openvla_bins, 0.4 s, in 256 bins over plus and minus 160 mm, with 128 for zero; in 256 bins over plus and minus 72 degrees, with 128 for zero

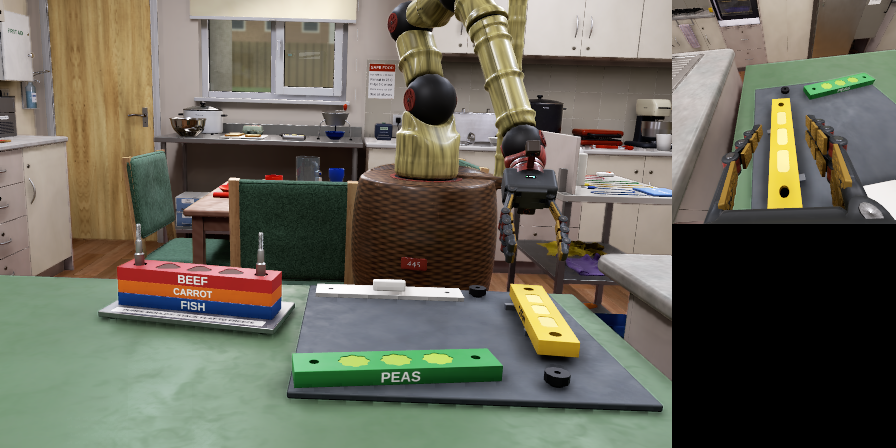R 332 39 1006, -14 70 -70, -99 -5 14, 70. Base. Camera 363, 3 -98 -20

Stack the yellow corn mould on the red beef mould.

129 132 130 128 128 128 136 128 128 128
